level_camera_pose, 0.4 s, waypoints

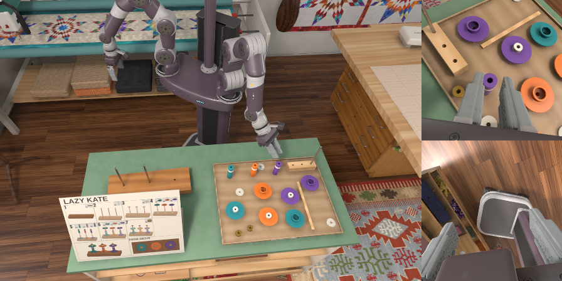R -480 990 1185, 0 100 0, 13 0 99, 94. L 323 1020 688, 53 71 -45, -64 -1 -77, 23. Base. Camera 2021, 2 80 59, 100 -2 0
R380748546500600500513500599094 L581755422553571455436499423023 B500500500

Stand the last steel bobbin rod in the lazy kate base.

R380747546500600500513500599094 L616760433564572473462499407023
